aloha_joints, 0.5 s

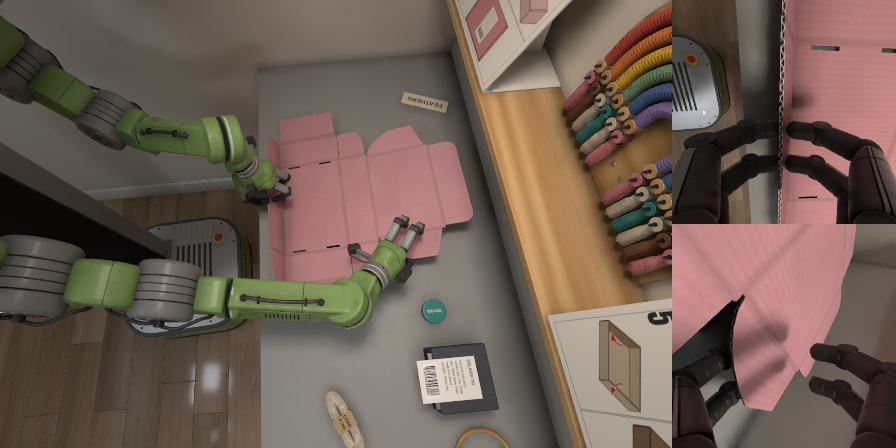R joints 11 32 16 35 77 -61 -77, 782 -153 64, 68 57 -46, 14 51 85, 47, tips 18 -32 130, 18 32 130, -18 32 130, -18 -32 132. L joints -29 -15 56 70 41 -129 -109, 471 9 45, 17 0 -99, 98 -4 17, 3, tips 18 9 129, 18 -10 129, -18 -10 128, -18 9 128. Torso joints 653. Base. Camera 595 -368 799, 3 35 -94, 99 -14 -2
[-0.499, -0.254, 0.984, 1.216, 0.723, -2.250, -1.895, 0.02, 0.018, 0.009, 0.129, 0.018, -0.010, 0.129, -0.018, -0.010, 0.128, -0.018, 0.009, 0.128, 0.183, 0.565, 0.277, 0.616, 1.336, -1.064, -1.350, 0.38, 0.018, -0.032, 0.130, 0.018, 0.032, 0.130, -0.018, 0.032, 0.130, -0.018, -0.032, 0.132, 0.653, 0.000, 0.000, 0.000]

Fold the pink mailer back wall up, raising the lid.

[-0.561, -0.400, 0.996, 1.418, 0.596, -2.165, -1.910, 0.25, 0.018, 0.026, 0.131, 0.018, -0.026, 0.130, -0.018, -0.026, 0.130, -0.018, 0.026, 0.130, 0.183, 0.565, 0.277, 0.616, 1.334, -1.064, -1.349, 0.38, 0.018, -0.032, 0.130, 0.018, 0.032, 0.130, -0.018, 0.032, 0.130, -0.018, -0.029, 0.131, 0.653, 0.000, 0.000, 0.000]
